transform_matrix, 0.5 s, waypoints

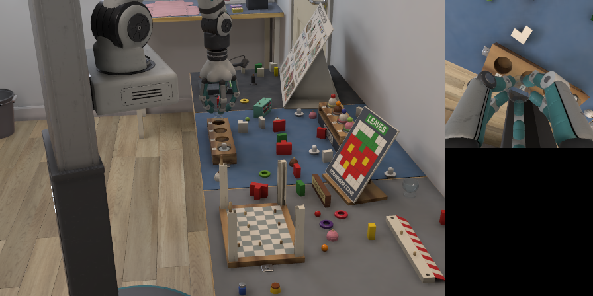R 357 167 102, 0 0 -100, -64 -77 0, 34, tips 0 -23 147, 23 -8 147, 15 21 147, -15 21 147, -24 -7 146. Base. Camera -191 -1453 756, 29 86 -42, 94 -34 -3
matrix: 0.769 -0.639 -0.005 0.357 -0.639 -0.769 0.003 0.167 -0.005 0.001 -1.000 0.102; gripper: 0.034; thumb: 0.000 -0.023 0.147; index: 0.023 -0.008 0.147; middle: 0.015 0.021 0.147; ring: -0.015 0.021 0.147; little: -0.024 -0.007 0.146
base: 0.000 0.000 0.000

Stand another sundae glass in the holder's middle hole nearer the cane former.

matrix: 0.769 -0.640 -0.005 0.357 -0.640 -0.769 0.001 0.168 -0.004 0.003 -1.000 0.102; gripper: 0.020; thumb: 0.000 -0.014 0.143; index: 0.011 -0.004 0.141; middle: 0.009 0.010 0.141; ring: -0.007 0.011 0.141; little: -0.016 -0.004 0.142
base: -0.006 -0.023 0.000
